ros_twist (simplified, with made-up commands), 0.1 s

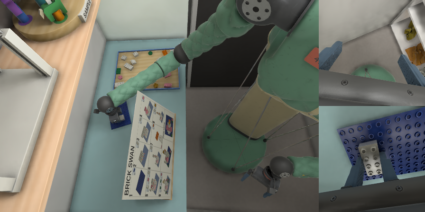R 521 -668 30, -1 0 -100, -58 -82 0, 30. L 362 144 -11, 50 0 -86, 0 -100 0, 110. Base. Camera 595 -147 1049, -26 -33 -91, -62 77 -11

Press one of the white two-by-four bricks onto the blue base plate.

right_twist: {linear: {x: -0.007, y: 0.004, z: -0.009}, angular: {x: 0.00, y: 0.00, z: 0.00}}
right_gripper: {position: 0.001}
left_twist: {linear: {x: 0.000, y: 0.000, z: 0.000}, angular: {x: 0.00, y: 0.00, z: 0.00}}
left_gripper: {position: 0.110}
cmd_vel: {linear: {x: 0.000, y: 0.000}, angular: {z: 0.00}}
